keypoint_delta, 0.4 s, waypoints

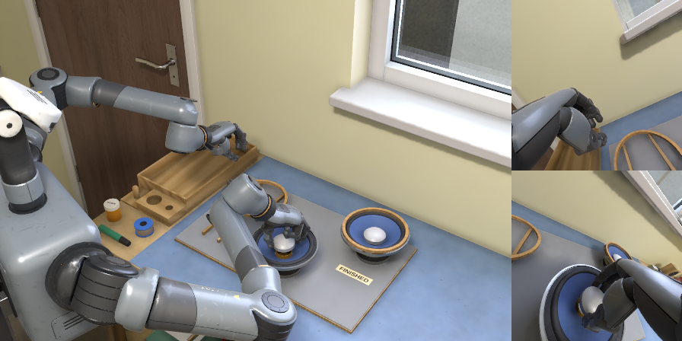R 31 1092 1192, 0 100 1, 92 0 38, 48, tips 17 11 124, 26 76 124, 6 76 125, -13 42 57. L -86 1010 1459, 35 90 25, -45 39 -80, 19, tips 17 -29 123, 25 -65 124, 6 -64 125, -13 -40 67. Base. Camera 1193, -2 59 80, 100 4 0

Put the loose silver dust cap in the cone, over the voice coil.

R500510500514499506487499495t500511499i499495499m500494498r500499500 L500500500502498504498502496t500500500i500500500m500500500r500500500 B500500500
